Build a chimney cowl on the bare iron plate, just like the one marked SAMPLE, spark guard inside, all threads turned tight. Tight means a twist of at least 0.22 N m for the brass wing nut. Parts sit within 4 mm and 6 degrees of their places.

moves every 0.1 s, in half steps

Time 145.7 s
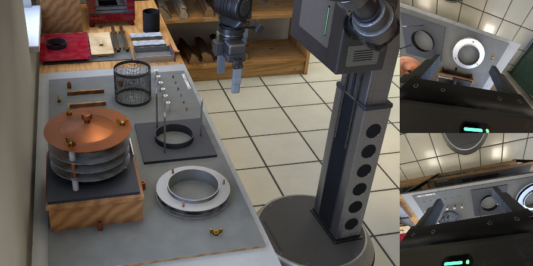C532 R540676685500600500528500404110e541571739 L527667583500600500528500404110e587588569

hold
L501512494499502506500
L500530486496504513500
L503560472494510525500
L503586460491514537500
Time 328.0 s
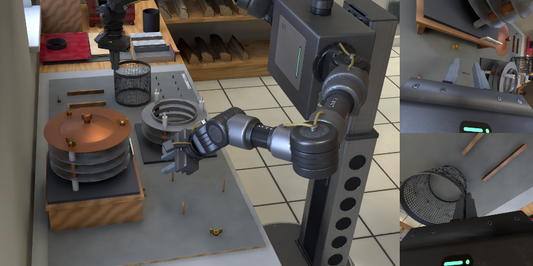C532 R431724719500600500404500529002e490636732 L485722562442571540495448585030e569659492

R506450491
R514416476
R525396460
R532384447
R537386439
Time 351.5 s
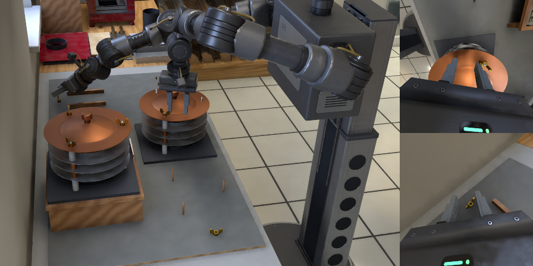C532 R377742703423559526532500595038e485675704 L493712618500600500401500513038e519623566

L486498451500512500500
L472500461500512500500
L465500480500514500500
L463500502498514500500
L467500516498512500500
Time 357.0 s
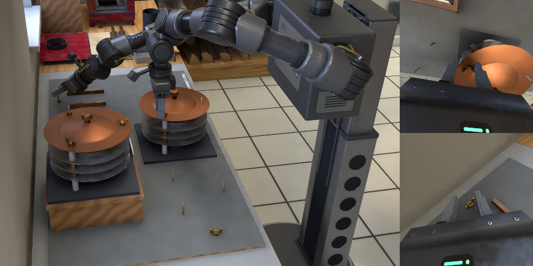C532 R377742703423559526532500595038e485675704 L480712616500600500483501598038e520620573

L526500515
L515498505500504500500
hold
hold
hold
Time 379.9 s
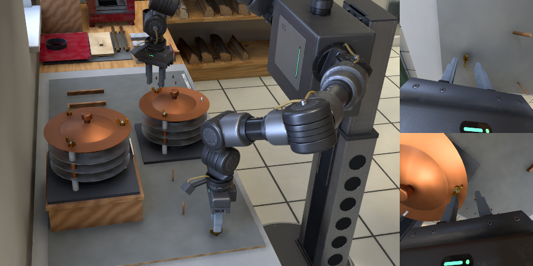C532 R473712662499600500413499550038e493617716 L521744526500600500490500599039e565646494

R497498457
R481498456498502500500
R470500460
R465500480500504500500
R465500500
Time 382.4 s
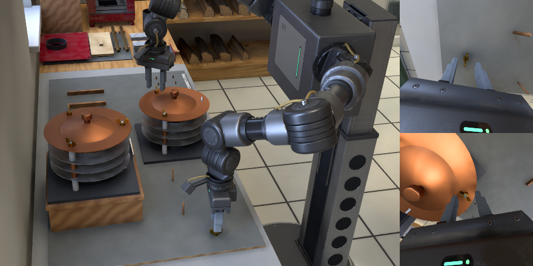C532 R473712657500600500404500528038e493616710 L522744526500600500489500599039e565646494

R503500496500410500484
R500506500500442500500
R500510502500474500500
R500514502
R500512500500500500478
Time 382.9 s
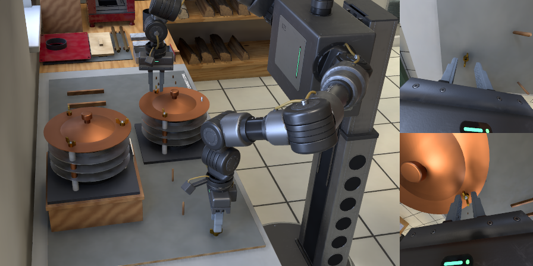C532 R473714657500600500400500494016e493616709 L522744526500600500490500599039e565646494

R500508500
hold
hold
R498504500500508500500
R498504500500542500500
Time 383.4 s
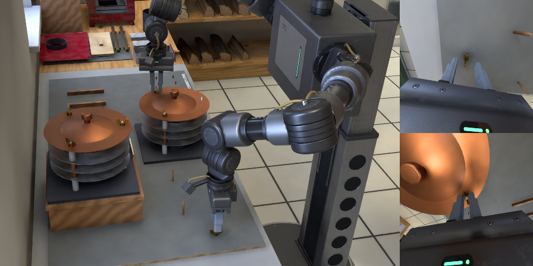C532 R474714657500600500400500498013e493616709 L522744526500600500490500599039e565646494

R498504500500580500500e495510505
R498504500500602500500
R500504500500606500500
R500504500500610502500
R500504500500610502500
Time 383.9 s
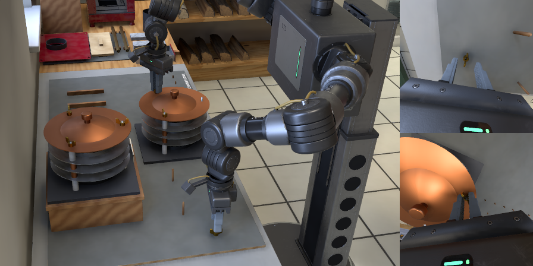C532 R473714657500600500434500575012e491620711 L522744526500600500490500599039e565646494

R500504500498610500500e495514507
R500504498498610500500
R500504498500610500500
R500504498500610500500
R500504498498610500500
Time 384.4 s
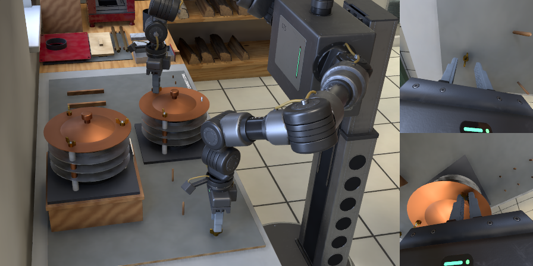C532 R473714657500600500519500598012e490623712 L522744526500600500490500599039e565646494

R500502498498604500500e497508504
R500502498498570500500
hold
hold
hold
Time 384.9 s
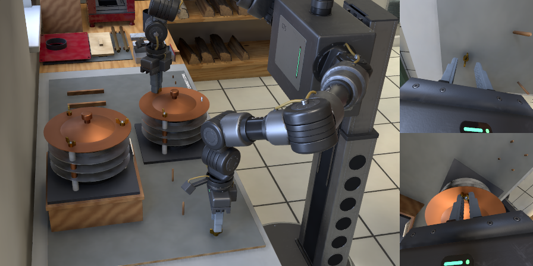C532 R473714657500600500555500584012e490624713 L522744526500600500490500599039e565646494

R500502498500504500510 L500516498
R500500498500504500512 L500532498500502500500
R500480498 L502540498e494532501
R498454500 L502536500e498536498
R490430510e525440506 L502522500e500526498
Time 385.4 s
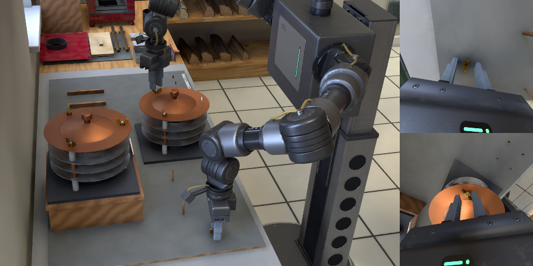C532 R473708657500600500556500583024e491622713 L522752526500600500490500600039e564652494

R482416521e535428510 L502508500500500500462
R472402532e538430515
R463392538e547424512 L500494502
R458388541e548424504 L499474506
R461394540e545436496 L500448514500502500500
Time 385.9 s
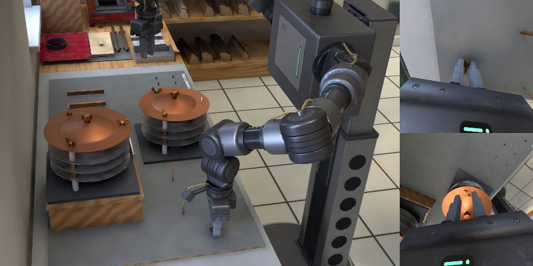C532 R465683666500600500556500583024e501603715 L522749526500600500491500600013e564652494

R470414531 L497420538500506502500
R480438523500500500500 L495404562500510500500
R488468512 L494396582500512500500e464426534
L494396592500514498500e455408547
L495402597500516498500e454410555
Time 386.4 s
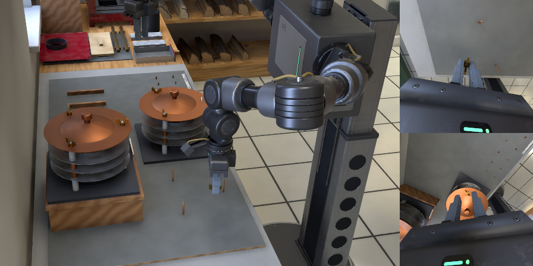C532 R461672669500600500556500583024e506597714 L521725544499600500500500600013e559636500

R502500502 L494408603500516498500e450420562
L495418611500518498500e448416576
L494428617500518500500e448414588
L494444625500520500500e443430596
L493460633500520498500e438450601
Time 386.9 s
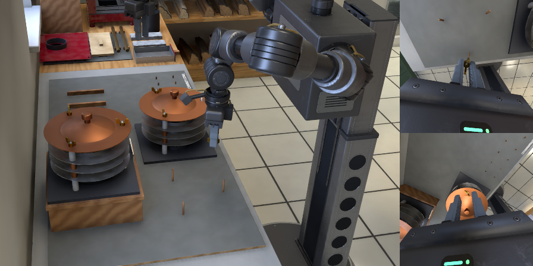C532 R461672670500600500556500583024e506597714 L519707572499600499516501599013e546616519

L492478637502520498500e434468608
L490490638502522498500
L490496636502522500500
R500500500 L493500635500522500500
L492500639500522500500
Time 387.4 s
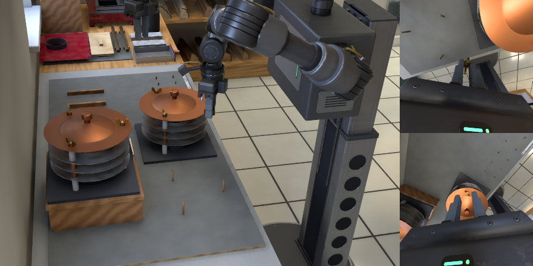C532 R461672669500600500556500583024e506597714 L517705606500600499534501594013e530611548

L492500639502520500500e465498630
L492500637502520500500e476498626
L493500633502520500500e479510622
L493504619502520500500e483520609
L495510599502516502500
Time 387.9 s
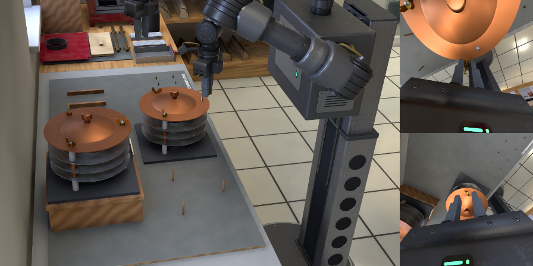C532 R461672670500600500556500583024e506597714 L515705639501600500550500587013e523612580

L495522564502510502500
L498530536500506500500
L500522514
hold
L498500500502500502500
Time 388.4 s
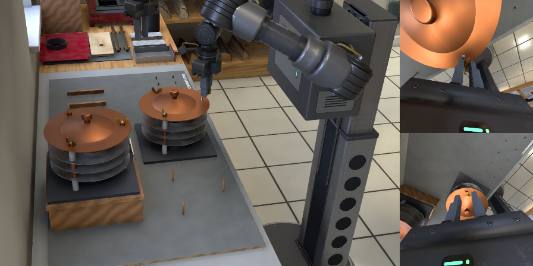C532 R461672669500600500556500583024e506597714 L514710646500600500553500585013e522616590

hold
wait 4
L502500498
hold
L500500498
hold
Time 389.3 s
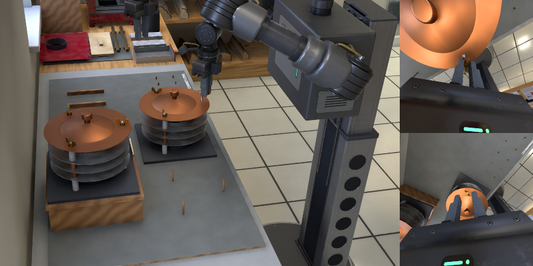C532 R461672670500600500556500583024e506597714 L514710646500600500553500585013e522616589

hold
hold
L492502497
L485504493
L487504496
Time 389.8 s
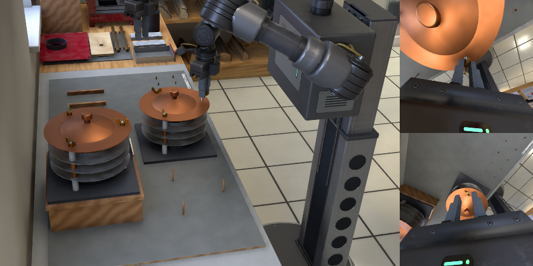C532 R461672670500600500556500583024e506597714 L512711645500600500553500585013e522617588

L492504499
L498508500
L502512500
L502510500
hold
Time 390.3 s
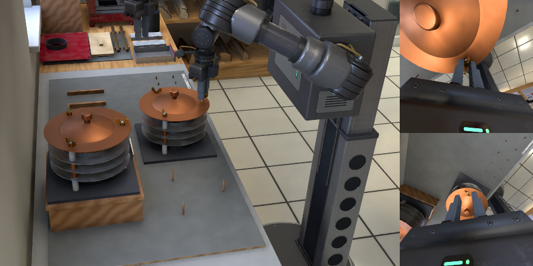C532 R461672670500600500556500583024e506597714 L512713645500600500553500585013e521618589

hold
hold
hold
L500506500
L500514500500500500525
hold
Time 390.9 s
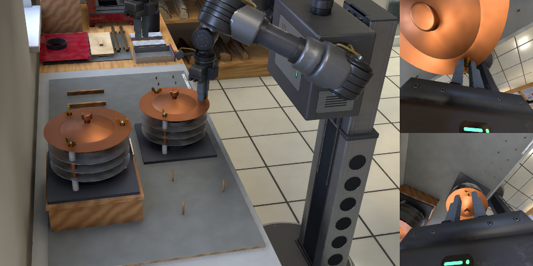C532 R461672670500600500556500583024e506597714 L512714645500600500553500585013e521619589

hold
hold
hold
hold
L502498500
L501490504
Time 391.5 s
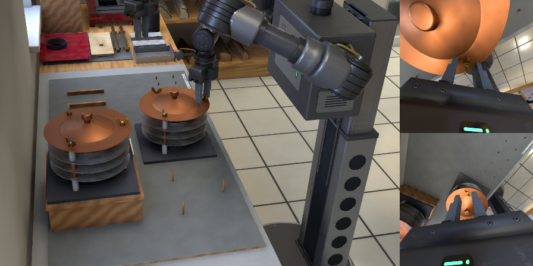C532 R461672670500600500556500583024e506597714 L512714645500600500553500585038e520620589

L500482512
L490484523
L480492531500502500500
L486498534
L498500534500504500500
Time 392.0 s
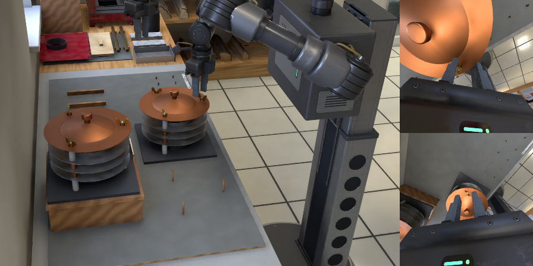C532 R461672670500600500556500583024e506597714 L509712652500600500554500584038e522619594

L515500529
L528500525500504500500
L539500511
L543500495502502500500
L541500477502502500500
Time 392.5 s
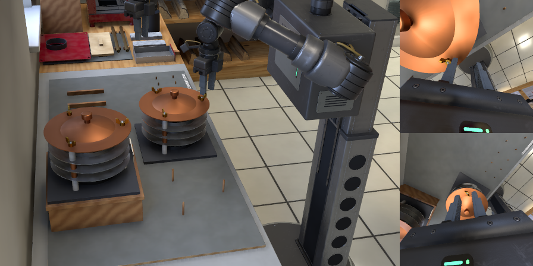C532 R461672670500600500556500583024e506597714 L517712654499600500556500583038e522619598

L536500466500504498500
L519500461
L500498464500502500500
L485500469500502500500
L474500475498502500500
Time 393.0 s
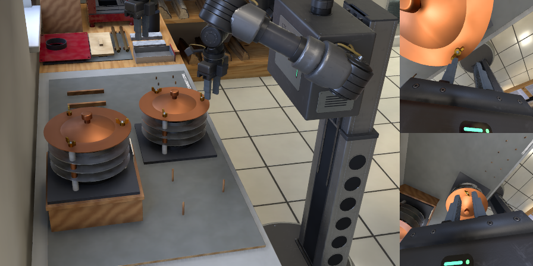C532 R461672670500600500556500583024e506597714 L519712646500600501558500581037e521618589

L464500488498502500500
L459500505
L461500524500502500500e505498529
L466500535500504500500
L483500538
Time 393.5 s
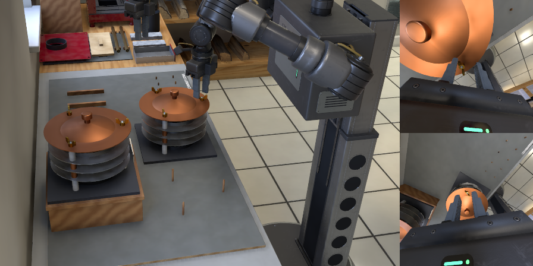C532 R461672670500600500556500583024e506597714 L510712650500600500560500580038e522618593

L502500535
L521498530500502502500
L530498524500504502500
L539498509
L542500491502504500500
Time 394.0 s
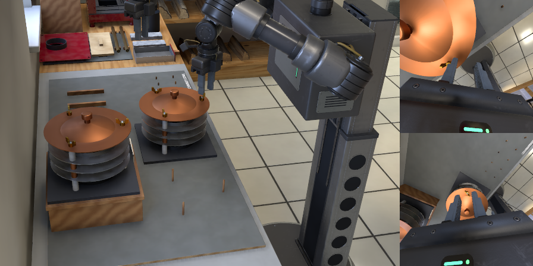C532 R461672670500600500556500583024e506597714 L516712655499600499562501578038e523618599

L539500472
L533500463500502498500
L517498460500502498500
L498500463
L481500468498502500500
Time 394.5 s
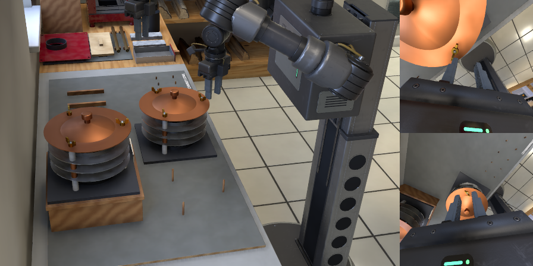C532 R461672670500600500556500583024e506597714 L520712647500600501564500577037e522617590

L472500477498502500500
L463500491498502500500
L460500509500502500500
L463500526500504500500
L469500537
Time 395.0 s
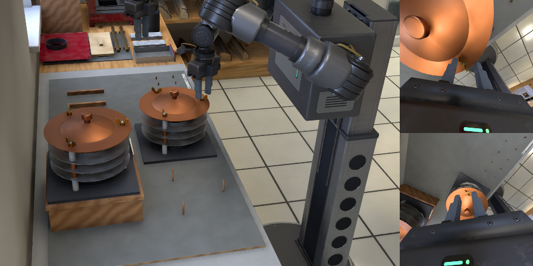C532 R461672669500600500556500583024e506597714 L511712648501600500566500575038e521618591

L487500540
L506500536500502502500
L521500528500504502500
L531500520
L540500505502504500500
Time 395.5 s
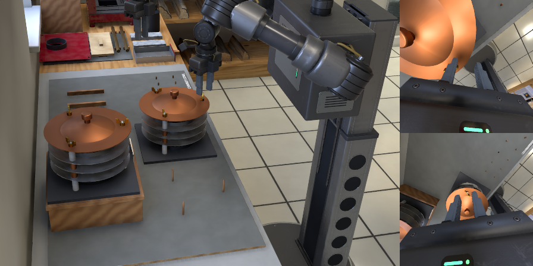C532 R461672669500600500556500583024e506597714 L514712655500600499567501574038e523619598

L543498489
L537498472500502500500
L531500463500502498500
L514500458500502498500
L494500462500504500500
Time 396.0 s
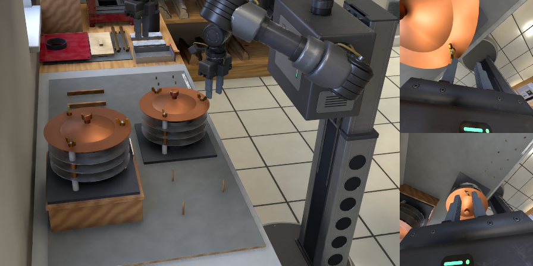C532 R461672670500600500556500583024e506597714 L521712648500600501569500572038e522618591

L479500470
L469500478498502500500
L462500495e502496502
L461500513500502500500
L464500530500504500500
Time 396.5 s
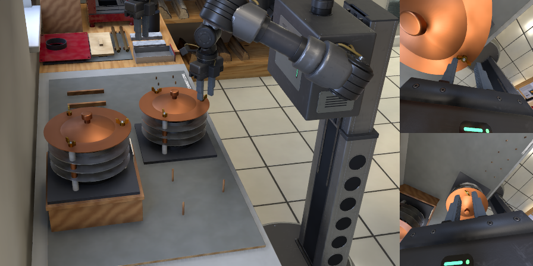C532 R461672669500600500556500583024e506597714 L513712646500600500571500570038e522617589

L473500540
L489500539
L508500534500502502500
L524498527500504502500
L533498518
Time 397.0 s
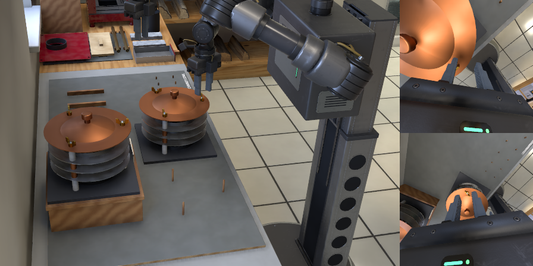C532 R461672669500600500556500583024e506597714 L513712654500600499573501569039e523618597

L538498501502504500500
L539500485
L534500467500502500500
L530500458498502498500
L512498457500502498500
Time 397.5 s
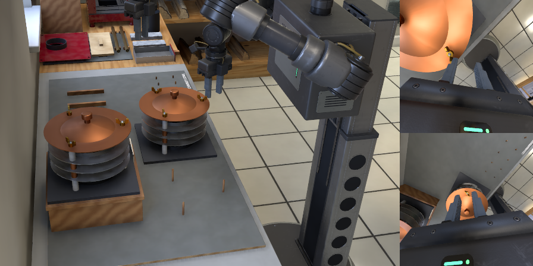C532 R461672670500600500556500583024e506597714 L521712649500600500575500567038e522617593

L492500464500502498500
L476500473500502500500
L469500482498502500500
L464500498498502500500
L463500512500502500500
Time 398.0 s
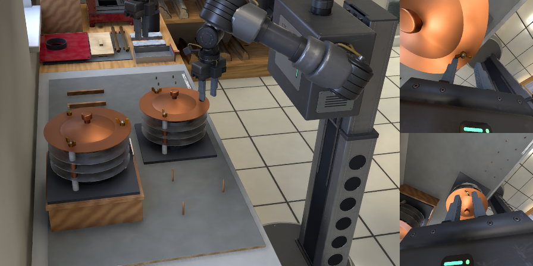C532 R461672669500600500556500583024e506597714 L515712644500600500576500565038e521617588

L475500516
L488500510
hold
hold
hold
L496500499500458500500
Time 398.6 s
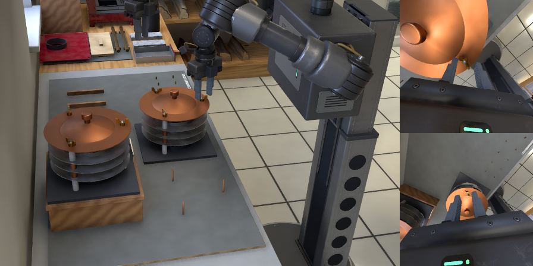C532 R461672669500600500556500583024e506597714 L513712646500600500576500565038e521618589

L493500495500412500500
L493502495500388500500e492518490
L497502495500392502484
L500506500500430500500
L502510500500470500500
